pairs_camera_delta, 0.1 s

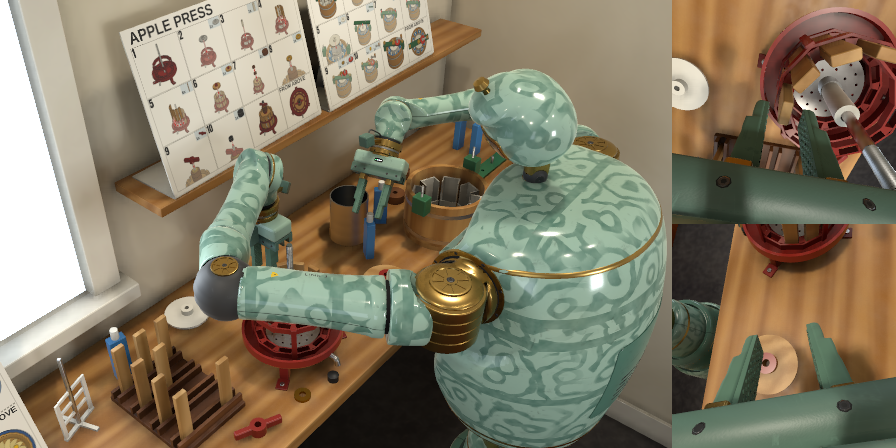R 67 -29 1514, -27 96 -4, -91 -25 32, 41. L -137 79 1368, -1 81 59, 78 38 -51, 28. Base. Camera 1057, 1 -81 -59

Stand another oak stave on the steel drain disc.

R: position x=+0 y=+0 z=+0 | L: position x=-14 y=-6 z=-17 rotation rx=+0.8 ry=+0.4 rz=-0.6 | base forward=+0 left=+0 turn_left=+0.0
